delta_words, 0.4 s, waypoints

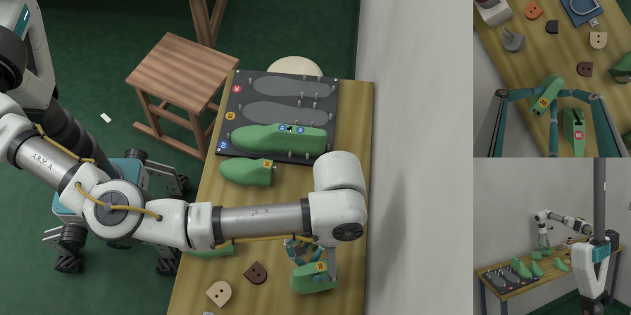R 77 949 291, -12 97 -20, -36 14 92, 23, tips 0 -25 199, 10 11 197, -10 10 197. Base. Camera 1025, -7 86 51, 100 8 0

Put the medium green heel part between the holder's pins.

R up 80 away 60 tipaway 1 ccw 17 close 14t500527492i492473491m502483496 B500500500
